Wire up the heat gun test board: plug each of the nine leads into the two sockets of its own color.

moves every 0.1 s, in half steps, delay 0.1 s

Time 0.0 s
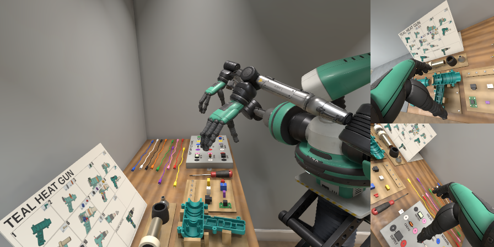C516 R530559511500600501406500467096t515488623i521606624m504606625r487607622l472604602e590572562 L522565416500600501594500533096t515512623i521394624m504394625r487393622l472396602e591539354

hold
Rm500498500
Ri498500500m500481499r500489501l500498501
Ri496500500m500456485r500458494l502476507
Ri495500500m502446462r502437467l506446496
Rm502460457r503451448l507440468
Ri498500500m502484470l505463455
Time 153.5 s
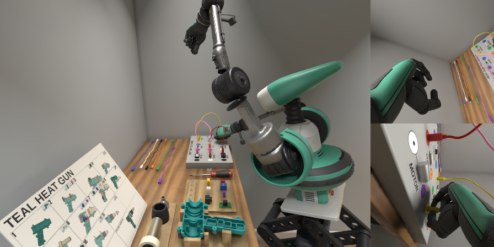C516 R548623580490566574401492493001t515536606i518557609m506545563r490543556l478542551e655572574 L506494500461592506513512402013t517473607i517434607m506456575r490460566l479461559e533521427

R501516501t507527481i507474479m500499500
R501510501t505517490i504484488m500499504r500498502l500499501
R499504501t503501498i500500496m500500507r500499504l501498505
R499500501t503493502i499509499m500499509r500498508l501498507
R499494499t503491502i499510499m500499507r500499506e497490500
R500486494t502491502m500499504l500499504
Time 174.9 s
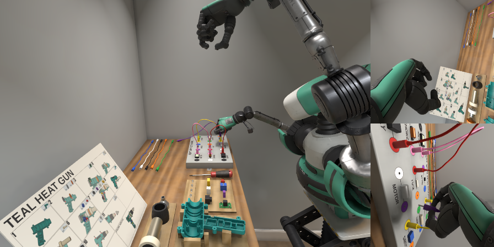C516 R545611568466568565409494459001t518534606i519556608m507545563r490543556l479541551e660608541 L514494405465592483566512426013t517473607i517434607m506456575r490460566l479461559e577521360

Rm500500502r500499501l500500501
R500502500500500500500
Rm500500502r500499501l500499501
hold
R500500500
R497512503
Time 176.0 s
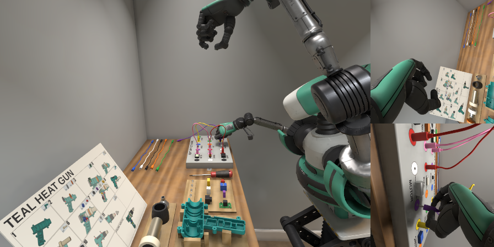C516 R544618569465567566409494458002t517534607i519556608m507545566r490542558l478540553e662608540 L513494405465592483566512426013t517473607i517434607m506456575r490460566l479461559e577521360

R504506496t501505498l501500501
R504504493l501501500
R504502490m500500499r500501499
R504500490t501504498i500497499r500501500
hold
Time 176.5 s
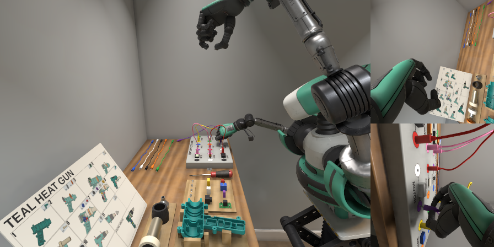C516 R545618568465567566409494458002t517534606i519556608m507545565r490542558l479541553e663609539 L513494405465592483566512426013t517473607i517434607m506456575r490460566l479461559e577521360

R501502499t502505498i501495498
Rt502504498i501496498
Rm500500501
Rt502505498i501495498
Rt501506498i501494497m500500499r500500499l500500499
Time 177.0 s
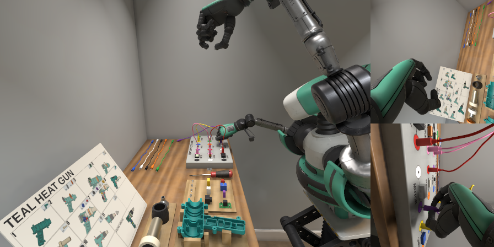C516 R545618567465567566409494458002t517534606i519557608m507545565r490543558l479541553e664609539 L514494405465592483566512426013t517473607i517434607m506456575r490460566l479461559e577521360

Rt501506497r500500498
Rt502511495i502490494m500500499r500500499
R501500499t503520489i504482488m500500501r500500501l500500501
R503504497t504528481i505475479r500500501l500500501e500512494
R504510499t504528480i505474478m500500499r499500499l500500499e504510493
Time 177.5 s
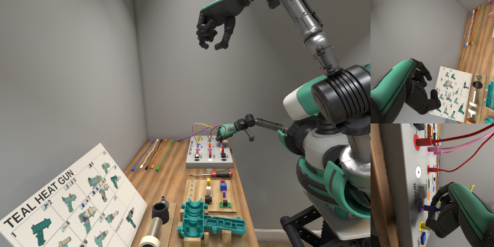C516 R545618567465567566409494458001t517535606i520557608m507545564r490542557l478541552e664609539 L514494405465592483566512426013t517473607i517434607m506456575r490460566l479461559e577521360

R504516499t505525482i506475480
R503522500t505527479i506473477m500500498r500501498
R503524500i507473477
R501526501
R501524501
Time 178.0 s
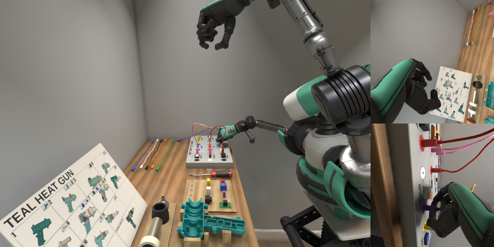C516 R546621567465566566409494458000t516537606i518558609m507545563r490543556l478541551e665610538 L514494405465592483566512426013t517473607i517434607m506456575r490460566l479461559e577521360

hold
hold
hold
R500522500
R500524500
R501524501
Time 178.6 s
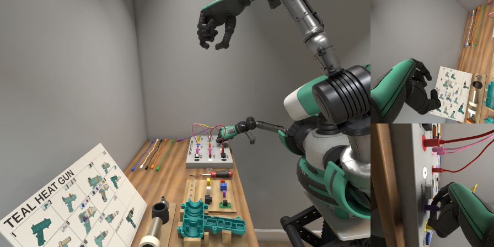C516 R546622567464566566409493458000t515538605i518559609m507545563r490543556l478541551e665610537 L514494405465592483566512426013t517473607i517434607m506456575r490460566l479461559e577521360

R500524503
hold
R499524501
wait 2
R500516500t507522485i506474480m500500501r500499501l500500501
R500508500t505511494i503485490m500499505r499500503l500500503e499504499
